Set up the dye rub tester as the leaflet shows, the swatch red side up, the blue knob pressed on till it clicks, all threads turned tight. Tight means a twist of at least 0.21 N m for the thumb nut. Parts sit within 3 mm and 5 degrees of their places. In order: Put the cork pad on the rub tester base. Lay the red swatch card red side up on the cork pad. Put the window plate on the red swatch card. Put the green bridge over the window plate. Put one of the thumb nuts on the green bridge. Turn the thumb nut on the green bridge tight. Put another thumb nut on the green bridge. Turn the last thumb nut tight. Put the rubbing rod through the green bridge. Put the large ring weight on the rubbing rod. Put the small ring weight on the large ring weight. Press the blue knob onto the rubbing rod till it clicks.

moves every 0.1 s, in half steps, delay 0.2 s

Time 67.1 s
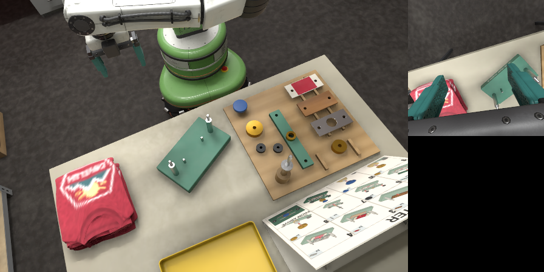C563 R427650380500600500596500528094e509601385

hold
B503501500
B510504500
B517507500
B523510500
B527511499
B527511499
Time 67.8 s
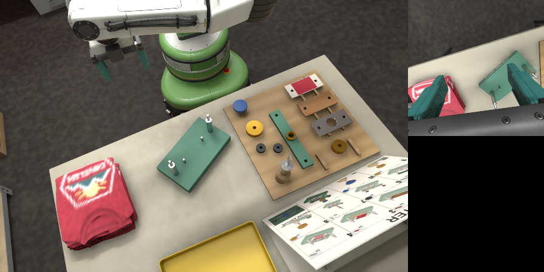C563 R431650375500600500596500528094e512601381

B523510500
B516507500
hold
hold
hold
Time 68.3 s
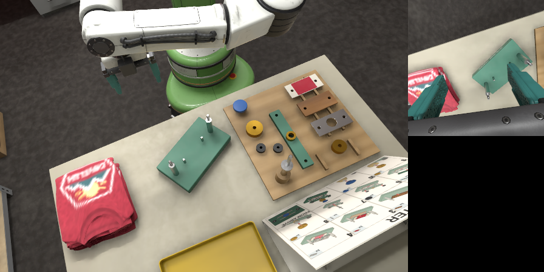C563 R439650365500600500596500528094e520601371

hold
hold
hold
Re499510503
Re496526506
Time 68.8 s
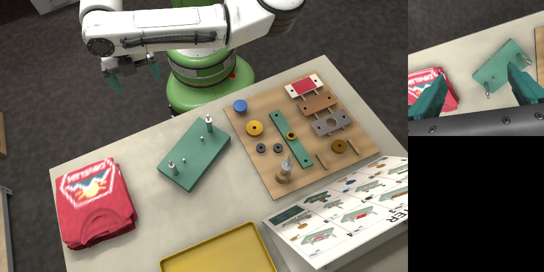C563 R439650365500600500596500528094e520601370

Re491542510
Re491540510
hold
hold
R521508499500508500474e521488505
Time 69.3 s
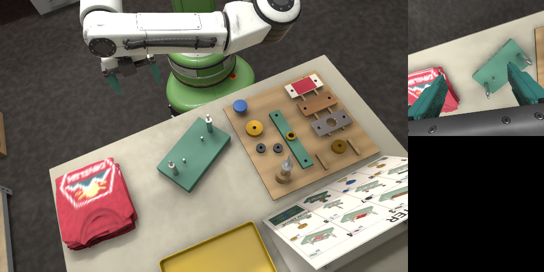C563 R439650365500600500596500528094e519608372

R544516499500514500500e552478513
R571522495500522500500e574484528
R588528495500528500500e587498545
R599530498500530500500e591504556
R600530499500532500500e589504563
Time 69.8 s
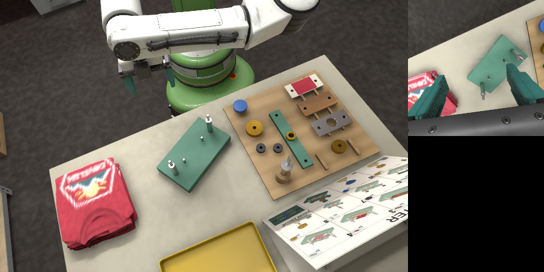C563 R450654364500600500599500515087e528606376

R600528499500532500500e584498567
R601526501500532500500e581490570
R603526502500532500500
R602524505500532500500
R601524508501532497500
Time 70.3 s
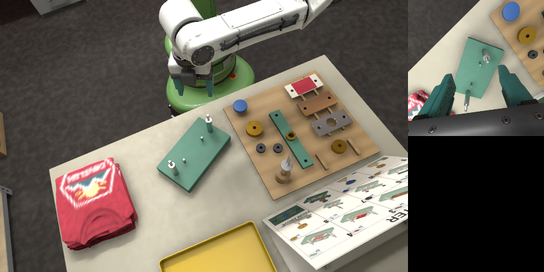C563 R474661364499600500599501488068e552606393

R601526508501532497500
R602526510500532500500
R600526512500532500500
R599526515500532500500
R599528515500532500500
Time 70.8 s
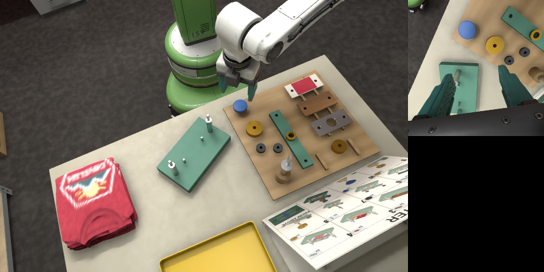C563 R505669367500600500590500457068e569603415

R600530517500532500500
R598532517499532498500
R597532520499532498500
R596536522500532500500
R594540523500532500500
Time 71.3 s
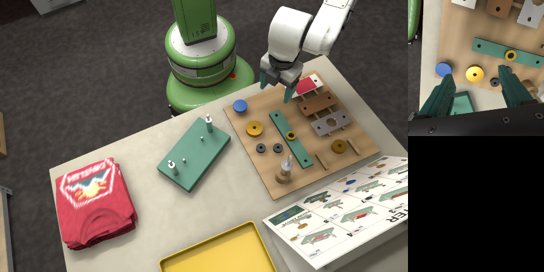C563 R532677371500600500573500432068e577601437

R589544523500532500500e506494547
R587550523500532500500
R584554525499532498500
R570558523497526499500
R558558519498520501500
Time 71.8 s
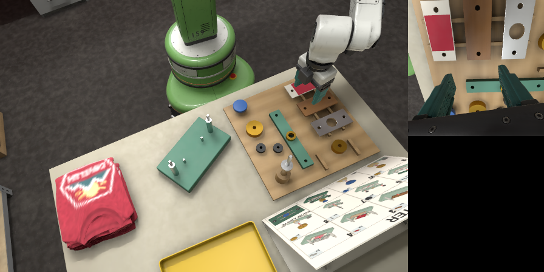C563 R557690378500600501550501413068e579601450

R538550511
R522536507
R510518503499500498500
hold
hold
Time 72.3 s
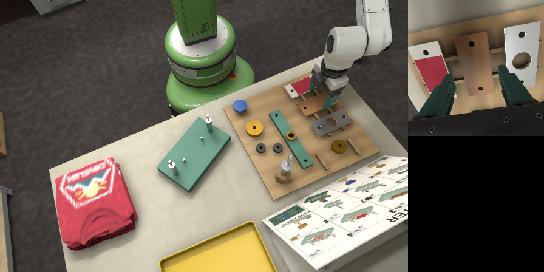C563 R568702382499600500539500408068e577607455

hold
hold
hold
R500498500
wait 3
R497512497
R494526496
R495532498
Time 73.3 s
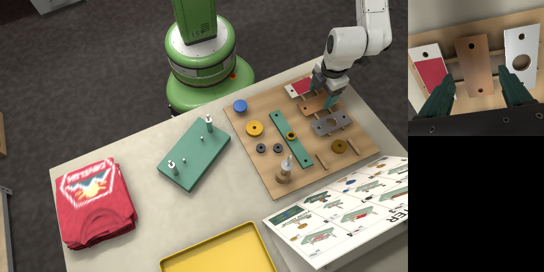C563 R569702382500600500539500408068e577607455

R498528501
R501522502e497508491
R500516500
R500508500
hold
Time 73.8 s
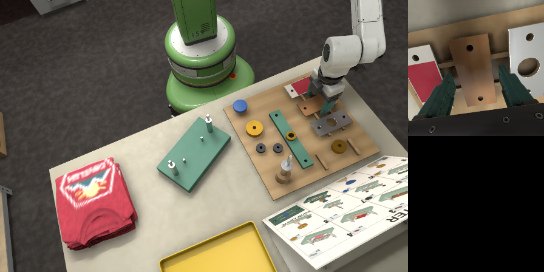C563 R568709381500600500539500408068e575611453

hold
hold
R500498500502500499480
hold
R499500498500500500500
R500500500
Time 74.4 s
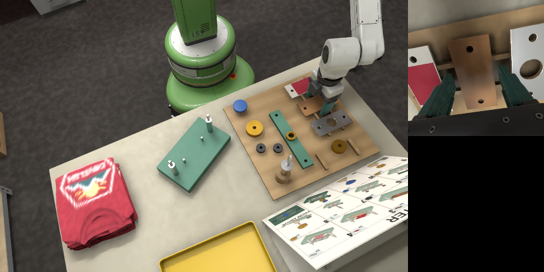C563 R568711381500600500539500408068e575612453

hold
hold
hold
hold
R495488498500500500492
R485470495
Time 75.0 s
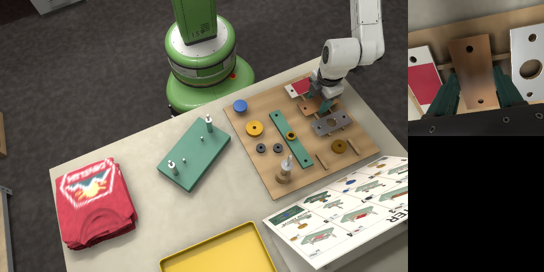C563 R568711381500600500539500408053e575612453

R467454486500496500500
R440444477500492500500
R423440471500490500500
R416442469501488502500e504480458
R414446468501486502500
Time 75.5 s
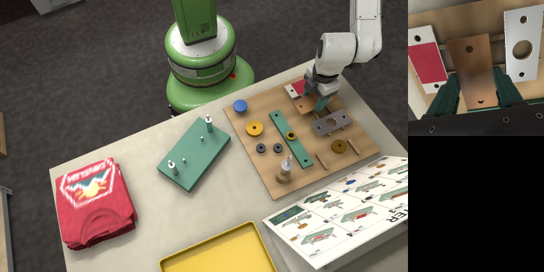C563 R561702378500600500541500409053e576608451

R411448467500486500500
R409450467500486500500
R409452467502488499500
R408456465503488501500e483494425
R406460464501486502500e478496423
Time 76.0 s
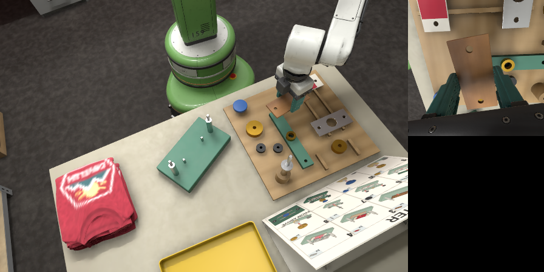C563 R537687369500600500553500415053e576604438

R406462464500486500500
R404466465500488500500
R403472463500488500500
R401476464500486500500e452502415
R401484462498486501500
